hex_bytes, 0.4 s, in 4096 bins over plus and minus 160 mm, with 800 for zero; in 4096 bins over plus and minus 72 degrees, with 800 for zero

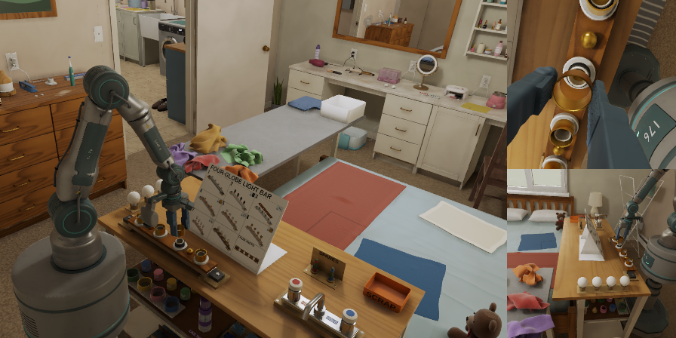R -225 936 1242, 6 100 -4, -62 0 -78, 41. Base. Camera 1863, 3 46 89, 100 -7 0

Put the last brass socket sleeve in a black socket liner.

7FD8059418008008009FC800800800
